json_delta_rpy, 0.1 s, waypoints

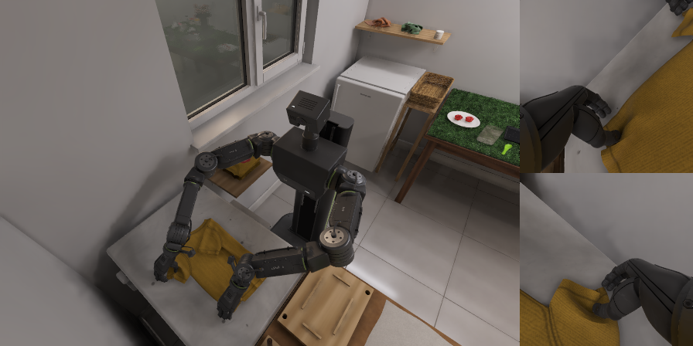R 724 -179 864, 1 0 -100, 100 -6 1, 31, tips 13 18 104, 17 61 105, 4 61 105, -11 62 102, -23 63 91. L 661 77 864, 0 0 -100, -100 6 0, 31, tips 13 -17 104, 17 -60 105, 4 -61 105, -10 -62 102, -23 -63 92. Base. Camera 791 364 1843, -52 -45 -72, -63 77 -3

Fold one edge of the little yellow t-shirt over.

{"right": {"position": {"x": 0.0, "y": 0.4, "z": -1.5}, "rotation": {"roll": 0.3, "pitch": 2.5, "yaw": 0.0}, "grip": 0.34, "thumb": {"thumb_x": 0.0, "thumb_y": 4.0, "thumb_z": -0.5}, "index": {"index_x": 0.0, "index_y": -2.5, "index_z": -0.5}, "middle": {"middle_x": 0.0, "middle_y": -1.0, "middle_z": -0.5}, "ring": {"ring_x": 0.0, "ring_y": -5.0, "ring_z": 0.0}, "little": {"little_x": 0.0, "little_y": -5.0, "little_z": 0.0}}, "left": {"position": {"x": 0.5, "y": -0.1, "z": -1.2}, "rotation": {"roll": 0.0, "pitch": 2.6, "yaw": 0.0}, "grip": 0.36, "thumb": {"thumb_x": 0.0, "thumb_y": -3.5, "thumb_z": -0.5}, "index": {"index_x": 0.0, "index_y": 1.4, "index_z": -0.5}, "middle": {"middle_x": 0.0, "middle_y": -0.1, "middle_z": 0.0}, "ring": {"ring_x": 0.0, "ring_y": 5.0, "ring_z": 0.0}, "little": {"little_x": 0.0, "little_y": 5.0, "little_z": 0.0}}, "base": {"forward": -0.1, "left": -0.1, "turn_left": 0.0}}
